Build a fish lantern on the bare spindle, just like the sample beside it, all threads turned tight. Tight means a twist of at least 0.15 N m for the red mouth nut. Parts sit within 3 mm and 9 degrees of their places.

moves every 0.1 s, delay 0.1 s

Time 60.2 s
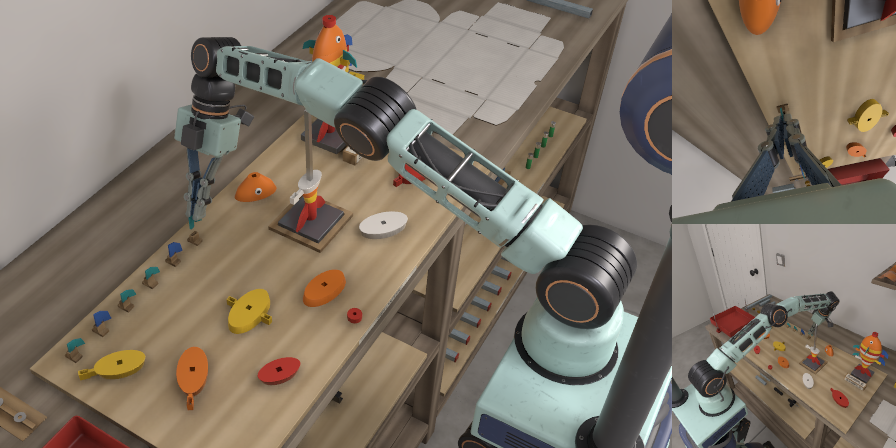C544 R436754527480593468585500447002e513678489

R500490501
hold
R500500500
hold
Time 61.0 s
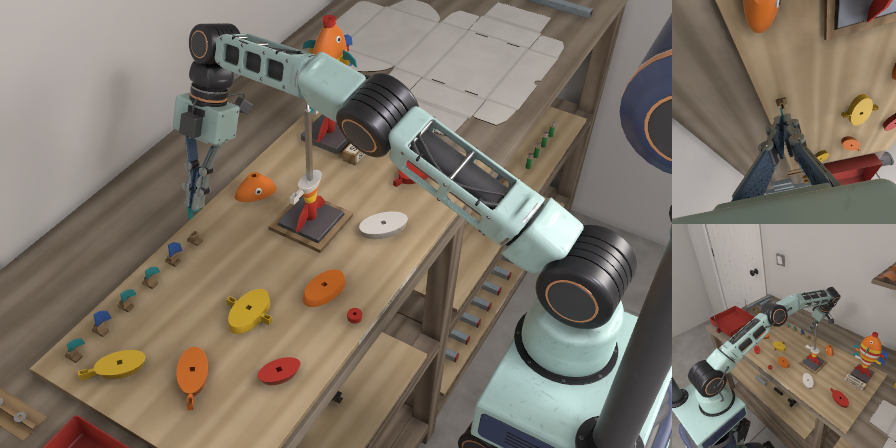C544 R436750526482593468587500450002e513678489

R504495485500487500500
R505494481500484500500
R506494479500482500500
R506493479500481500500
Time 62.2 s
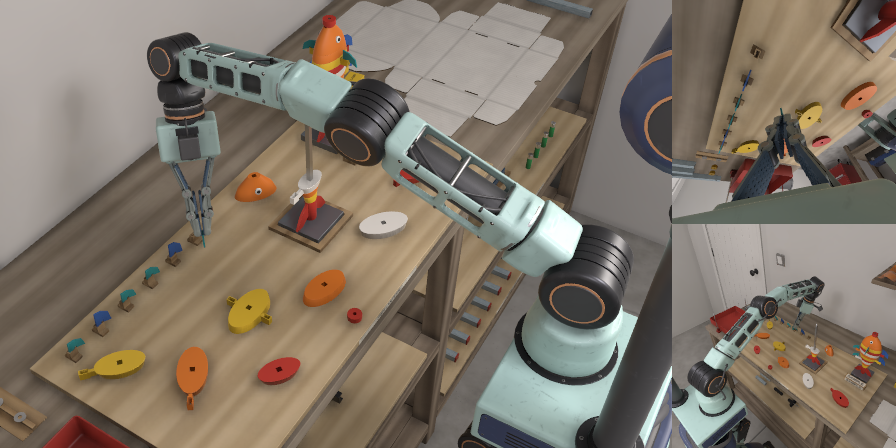C544 R443742501510593465596500527002e509672476

R506493480500481499500
R506494479500481500500
R506493479500482500500
R505493480500482500500
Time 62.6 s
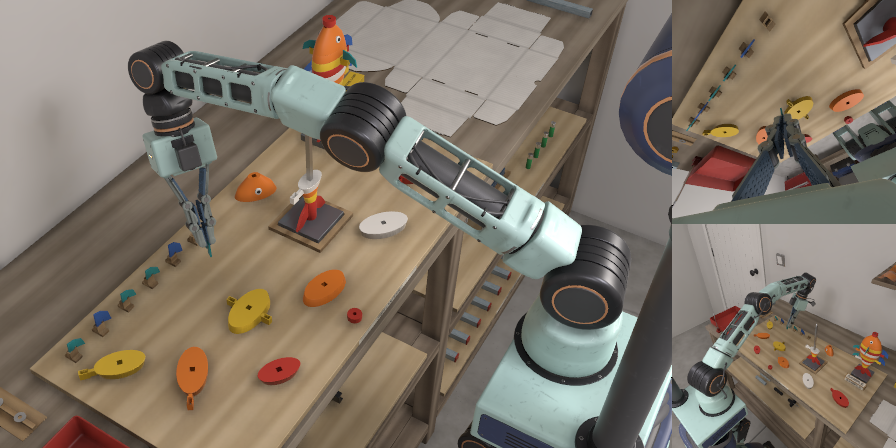C544 R445740493518593469587500550002e508669472

R505494480500481500500
R506493480500481500500
R506493480500481500500
R506494481500481500500
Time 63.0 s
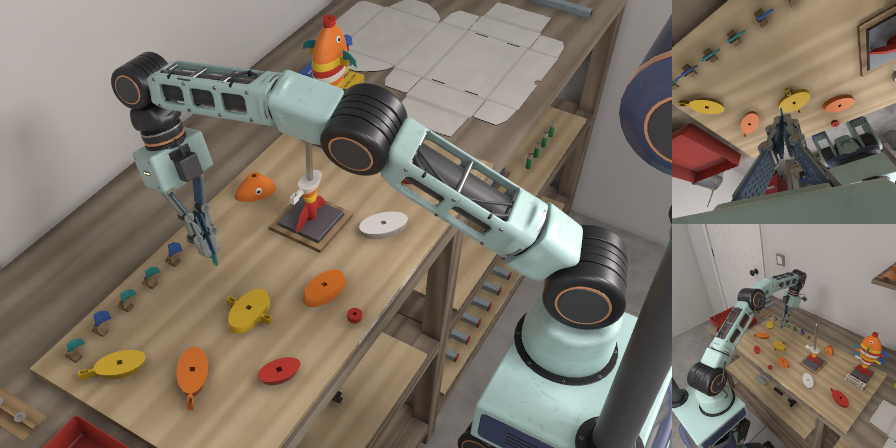C544 R447736483527593476567500575002e508664463

R506494485500482500500
R508495493500482500500
R509497501500481500500
R510499510500481500500
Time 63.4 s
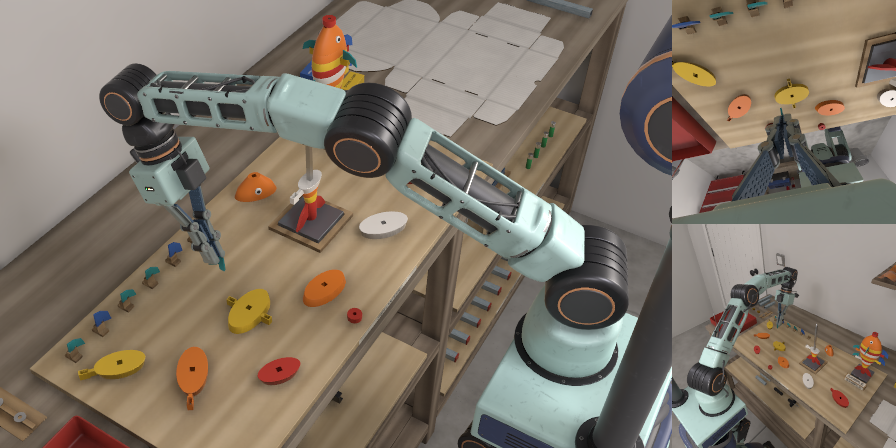C544 R450735480532594485543500590002e509660458

R512500516500482500500
R513501518500482500500
R512501519501481500500
R512500519501481501500
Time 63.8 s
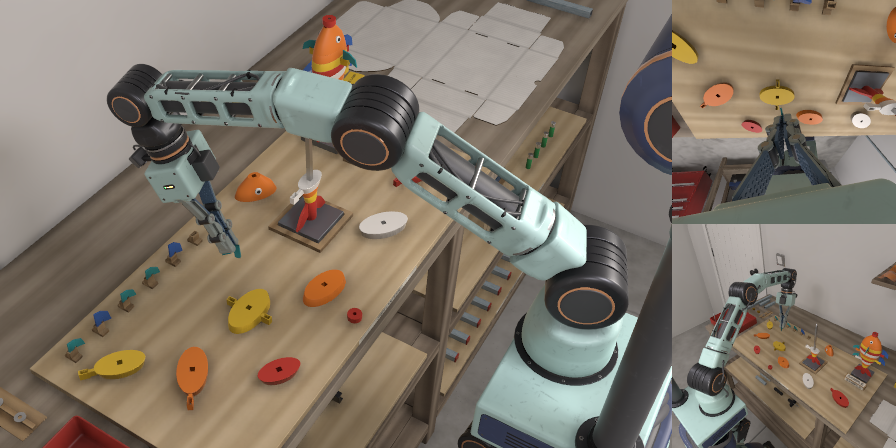C544 R456735487535594495516499599002e512656458

R512500519500481501500
R512500519500481500500
R512501519500481500500
R512500519500482500500
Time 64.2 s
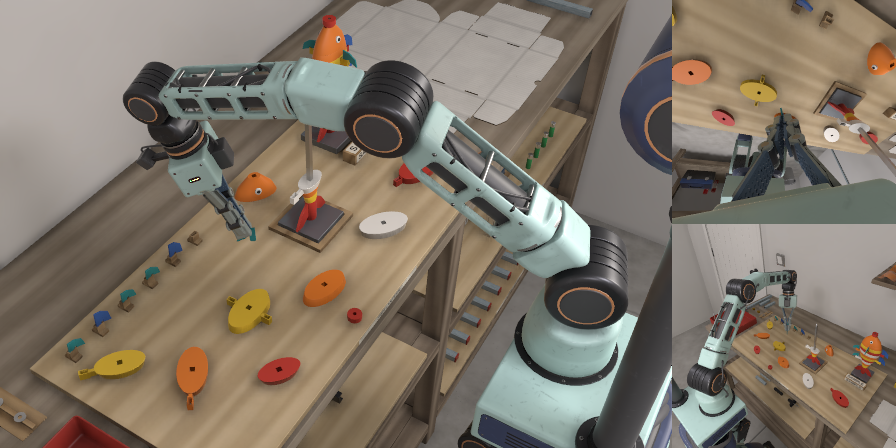C544 R461735495534594505488500599002e516651458

R512500519500482500500
R512500519500481500500
R512500518501481500500
R512500518501482500500
